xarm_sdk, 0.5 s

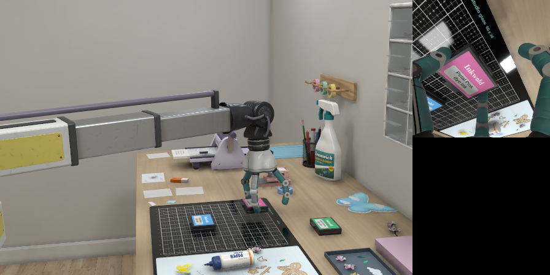R 342 -749 53, -7 -3 -100, -87 -48 7, 95, tips 0 -54 147, 55 32 147, -41 27 148. Camera -968 -439 548, 97 -12 -22, -13 -99 -3
arm.set_servo_cartesian([341.6, -749.2, 53.4, 175.7, 0.3, -61.0])
arm.set_gripper_position(571)
arm.move_thumb(0.0, -53.5, 147.4)
arm.move_index(55.4, 32.2, 147.2)
arm.move_middle(-41.4, 27.2, 147.9)

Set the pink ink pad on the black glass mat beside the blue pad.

arm.set_servo_cartesian([320.0, -693.1, 53.4, 175.6, 0.8, -61.4])
arm.set_gripper_position(481)
arm.move_thumb(0.0, -42.2, 146.6)
arm.move_index(55.6, 32.4, 147.1)
arm.move_middle(-32.7, 13.7, 146.1)
